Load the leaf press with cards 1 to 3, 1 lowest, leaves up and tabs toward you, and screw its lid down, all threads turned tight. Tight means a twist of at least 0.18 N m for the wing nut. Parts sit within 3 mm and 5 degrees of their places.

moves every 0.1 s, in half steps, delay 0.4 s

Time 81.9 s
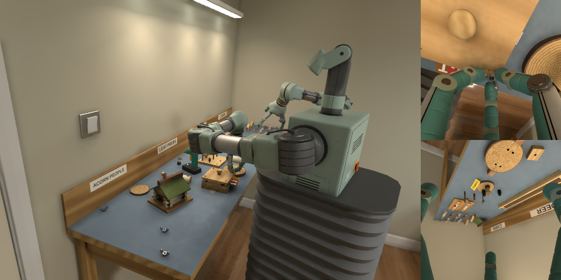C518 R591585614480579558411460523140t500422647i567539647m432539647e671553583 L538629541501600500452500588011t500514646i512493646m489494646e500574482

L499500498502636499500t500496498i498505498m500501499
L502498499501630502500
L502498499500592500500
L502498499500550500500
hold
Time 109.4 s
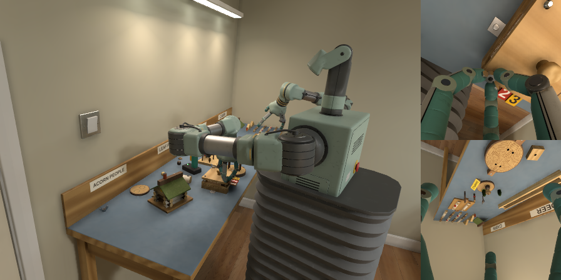C518 R591585614480579558411460523140t500422647i567539647m432539647e671554583 L528629518501600499436501576011t500513647i512491647m489494646e484570463

Lt500501500i501500500m499500500
Lt500502500i502499500m498499500
L499498498t500504500i504499500m497499500
Lt500505500i505499500m495498500
Lt500510500i511497500m490495500
Lt500508500i511497500
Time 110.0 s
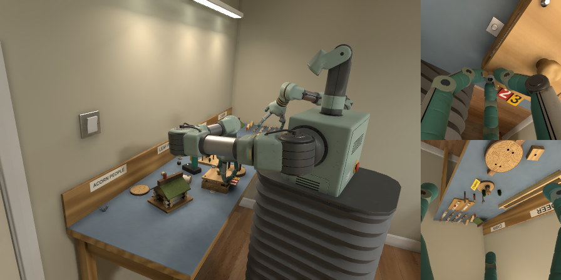C518 R591585614480579558411460523140t500422647i567539647m432539647e671554583 L528629518501600499437501578012t500513647i512490647m488493646e485570463

Li510498500m495497501
Li502500500
L501494497i498501500
L501480497
L501462497i498501500e499480503
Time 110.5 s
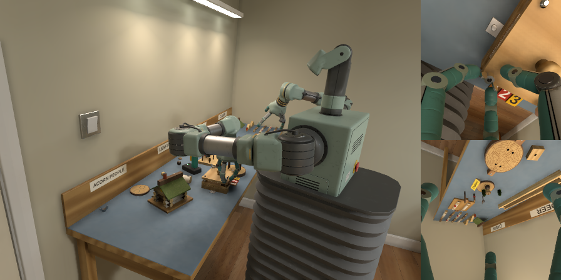C518 R591585614480579558411460523140t500422647i567539647m432539647e671554583 L528629519500600499437501577033t500524647i522487646m479488646e485570463

L501440497503498501500
L498428494503496503500
L475420482506494508500
L447422468506492513500
L417432453508490514500
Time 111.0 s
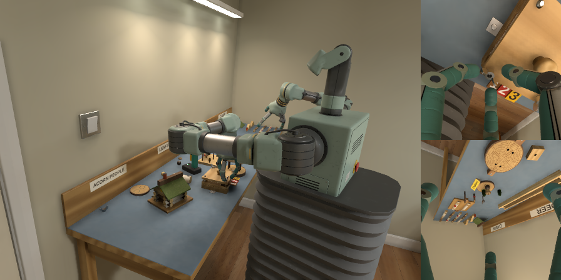C518 R591585614480579558411460523140t500422647i567539647m432539647e671554583 L528626519500600499437501577033t500524647i521487646m479488647e484568463

L400444445508490514500
L390452441508490514500
L389454439508490514500e466484401
L390456441508490514500
L390458441509490516500
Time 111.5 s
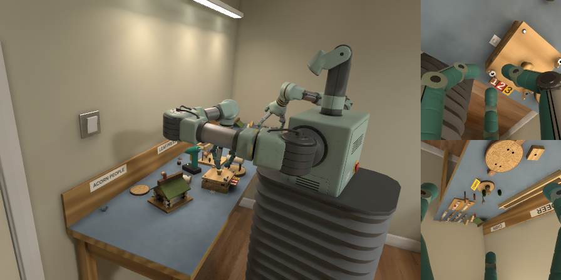C518 R591585614480579558411460523140t500422647i567539647m432539647e671554583 L518610514493600504433493574033t500524647i521488646m479488647e481554457

L387468440509490516500
L386474438509488516500
L383484435508488514500
L383492435508490514500
L383498435510490513500
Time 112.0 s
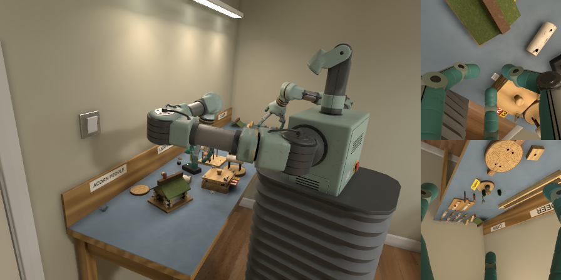C518 R591585614480579558411460523140t500422647i567539647m432539647e672553583 L494601502482598509429481568033t500524647i521488646m479488647e474550435

L384500437511490515500
L385504436511490515500
L385510436511490515500
L386522438513490514500
L387532440513490514500
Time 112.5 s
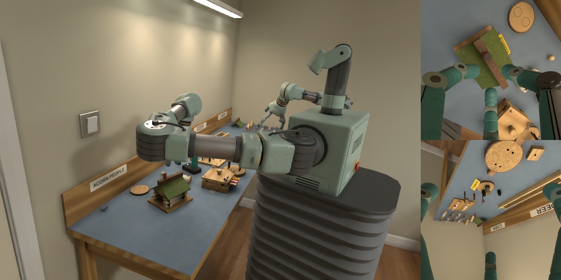C518 R591585614480579558411460523140t500422647i567539647m432539647e672553583 L468599489472595514426469560033t500524647i521488646m479488647e471553414

L389538439513490514500
L390540441513492514500
L390540441513492514500
L392544442513492514500
L403556446513490514500
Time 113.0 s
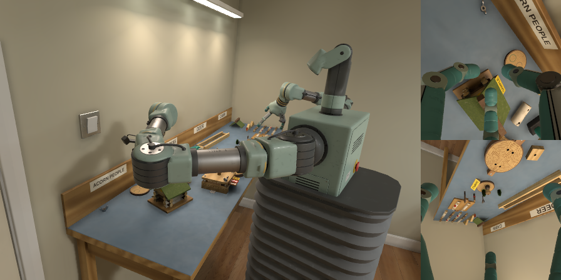C518 R591585614480579558411460523140t500422647i567539647m432539647e672553583 L440604475460589520426456551033t500524647i521488646m479488647e474564394

L419572452514490513500
L448588470514492513500
L476594484511492511500
L497586497508496508500
L504566500
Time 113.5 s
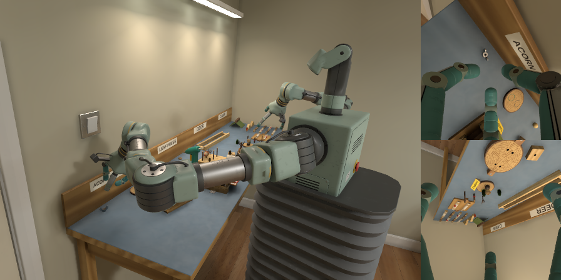C518 R591585614480579558411460523140t500422647i567539647m432539647e672553583 L419614464451584525428445542033t500524647i521488646m479488647e477571386

L504540500
hold
hold
hold
hold
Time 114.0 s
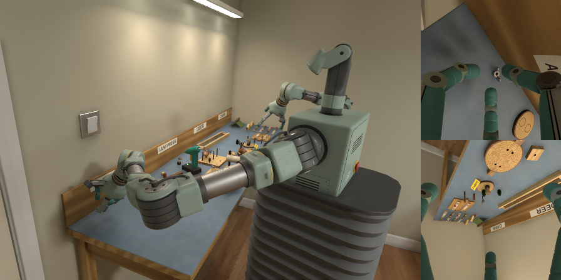C518 R591585614480579558411460523140t500422647i567539647m432539647e672553583 L414631461446579528429439536033t500524647i521488646m479488647e480579383

hold
hold
L503496501
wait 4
Lt500492500i498500502m501500502
Lt500473499i496500506m497499506
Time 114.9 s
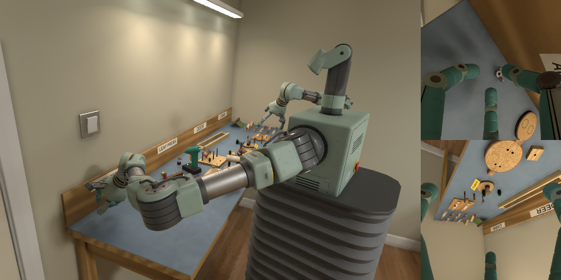C518 R591585614480579558411460523140t500422647i567539647m432539647e672553583 L414633462445579528430439536033t500524647i521488646m479488647e480580383

Lt500454491i493500507m505503506
Lt500451483i493500507m505504506
Lt500469486i493501503m508505503
hold
Lt500494495
hold
L500498500
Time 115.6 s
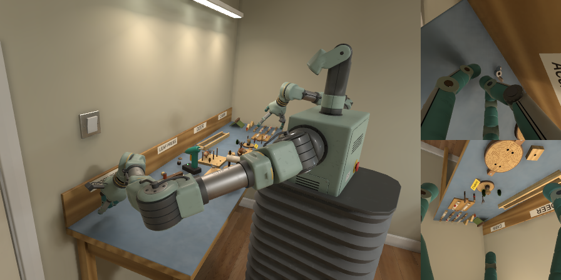C518 R591585614480579558411460523140t500422647i567539647m432539647e672553583 L414633462445579528430439536026t500483641i518486655m479489654e480580383

L487502506501498502500
L473508514
L466516517
L470520515
L480522509
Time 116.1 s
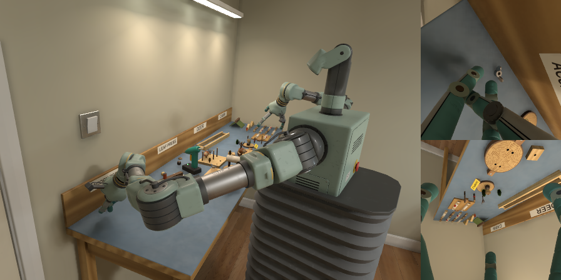C518 R591585614480579558411460523140t500422647i567539647m432539647e672553583 L414633462445579528430439536030t500467630i513488655m485492655e480580383

L493524503
L499524498
L504524498
L498516501
L495506504
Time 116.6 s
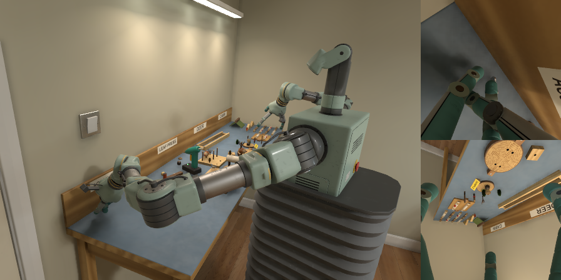C518 R591585614480579558411460523140t500422647i567539647m432539647e672553583 L408636465445579528430438535030t500467630i513488655m485492655e479583389

L492502506
L491502508
L491502508500498500500i501497501
L490500507
L493500505i502496501
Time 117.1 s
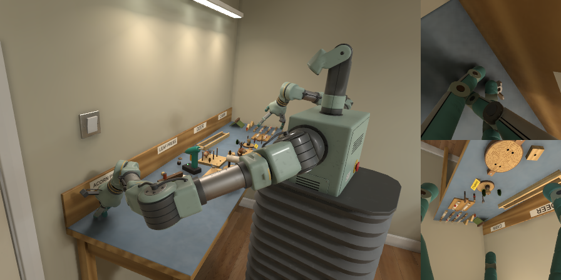C518 R591585614480579558411460523140t500422647i567539647m432539647e672553583 L408641465444578528430438535028t500467630i512490655m485492655e479585390

Li502495501
hold
L502502499i502495501
L509502507i503495501
L517502514
